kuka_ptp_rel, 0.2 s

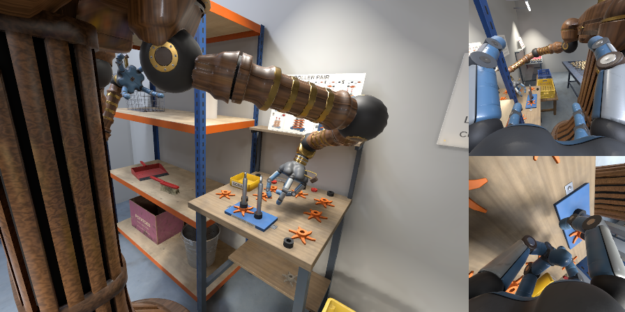R joints 50 78 -109 88 104 -84 -76, 588 -270 59, -43 20 -88, -29 90 34, 5, tips 0 22 146, 47 0 179, 0 47 179, 27 1 109. L joints 89 30 -38 134 151 -97 106, 300 303 550, -5 -100 4, -74 7 67, 195, tips 0 110 179, 110 0 179, 0 -110 179, -110 0 179. Torso joints 400. Base. Camera -200 -653 495, 74 61 -28, 65 -76 4

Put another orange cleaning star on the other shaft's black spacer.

R: PTP_REL {A1 3.47, A2 -0.82, A3 0.83, A4 -3.44, A5 1.06, A6 1.55, A7 4.35}
R: GRIP(2.1)
L: PTP_REL {A1 0.07, A2 -0.24, A3 -0.07, A4 -0.02, A5 -0.10, A6 -0.23, A7 -0.05}
SET_torso({t1 1.6})
